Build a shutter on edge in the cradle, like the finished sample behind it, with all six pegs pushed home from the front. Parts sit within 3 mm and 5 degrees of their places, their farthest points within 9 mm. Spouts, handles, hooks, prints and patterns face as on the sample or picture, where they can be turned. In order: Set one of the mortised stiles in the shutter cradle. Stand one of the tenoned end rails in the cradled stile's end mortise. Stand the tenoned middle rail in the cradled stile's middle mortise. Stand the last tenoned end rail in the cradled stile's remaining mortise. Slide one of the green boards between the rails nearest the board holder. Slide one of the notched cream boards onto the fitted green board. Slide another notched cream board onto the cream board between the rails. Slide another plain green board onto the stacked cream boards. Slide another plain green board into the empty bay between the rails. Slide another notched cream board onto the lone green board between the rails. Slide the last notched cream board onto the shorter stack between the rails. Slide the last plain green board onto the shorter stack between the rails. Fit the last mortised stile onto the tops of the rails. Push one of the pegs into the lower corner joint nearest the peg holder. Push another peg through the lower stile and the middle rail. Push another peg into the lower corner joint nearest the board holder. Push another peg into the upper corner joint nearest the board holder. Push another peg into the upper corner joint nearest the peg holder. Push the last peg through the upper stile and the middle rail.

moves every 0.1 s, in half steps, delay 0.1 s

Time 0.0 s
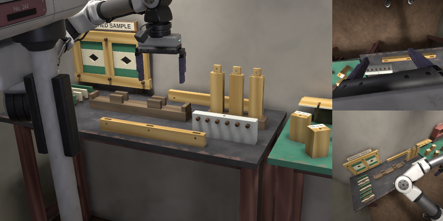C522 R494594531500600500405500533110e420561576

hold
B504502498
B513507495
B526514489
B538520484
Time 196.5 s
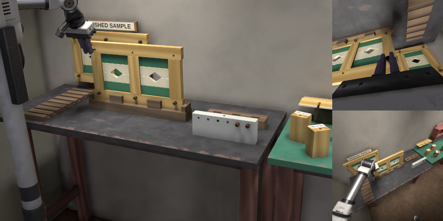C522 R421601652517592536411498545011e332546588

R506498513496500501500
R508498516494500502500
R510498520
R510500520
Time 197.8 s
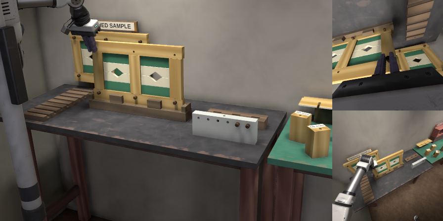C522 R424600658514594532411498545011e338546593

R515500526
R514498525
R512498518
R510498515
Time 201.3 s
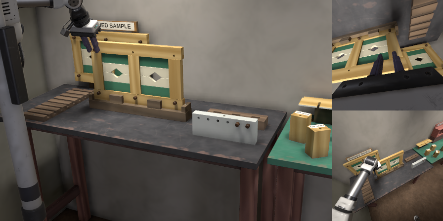C522 R427599649517592536411499545026e335544590

R582518425502500499500
R585520426
R586522427e564498537
R587524429
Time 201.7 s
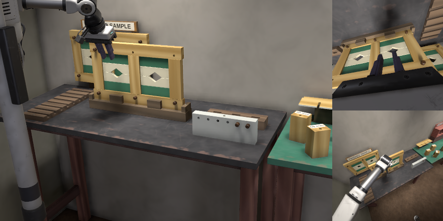C522 R444603633518591538410499545026e344541594

R587524432
R587522432
R587524432502500499500
R587526432
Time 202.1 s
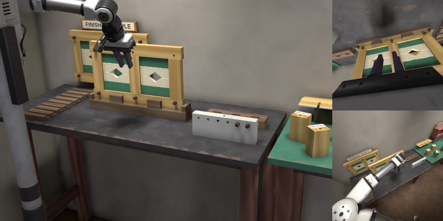C522 R462607618518591538410499545026e360541602

R590526432
R588524433
R588524433502502499500e609518513
R588526433
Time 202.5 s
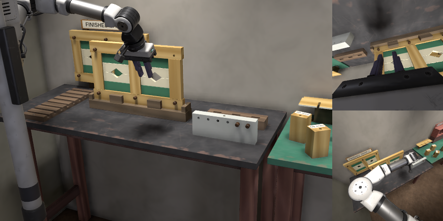C522 R480613604518591538410499544026e382541606

R589528435
R589528435501500497500
R588528433
R588528433
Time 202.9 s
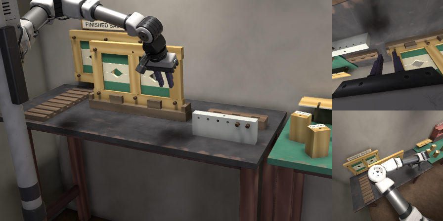C522 R499619590519590539411500545026e405545606

R589528435
R590528437502500499500
R590530437
R590530437
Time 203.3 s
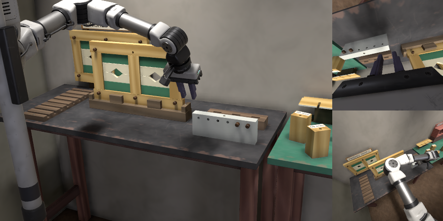C522 R517625577519590540411499545026e428550599

R588532438
R589532439501500497500e584542443
R588536445
R584538450
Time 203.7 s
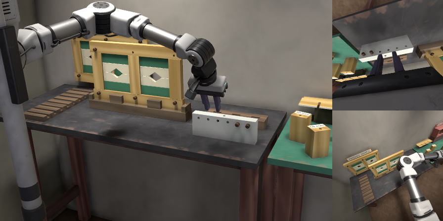C522 R536631563520589540410500544026e447557588

R570536469502500499500
R552534488
R532530508
R516526518
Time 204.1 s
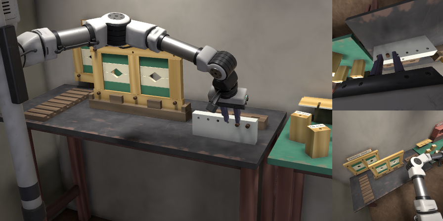C522 R549639558520589541410499544026e459565575

R507516515
hold
R501498502
hold
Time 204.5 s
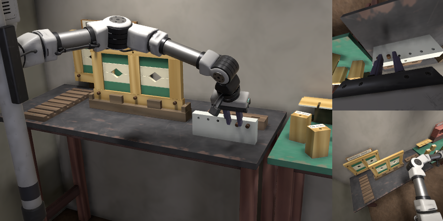C522 R550642560520589541410500544026e460567575

hold
hold
R505510508
R509520518502502499500
R511526521
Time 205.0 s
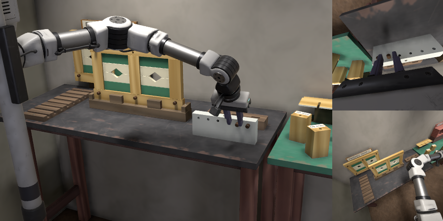C522 R551643561520589541410500544026e460567574

R509522518
R505514511
hold
hold
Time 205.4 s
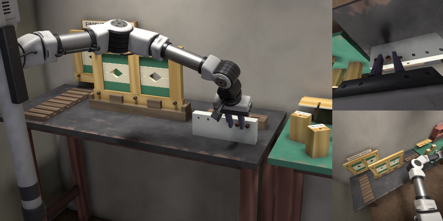C522 R552647564521589541411500545026e460570574

R501498502500500500474
hold
hold
hold
hold
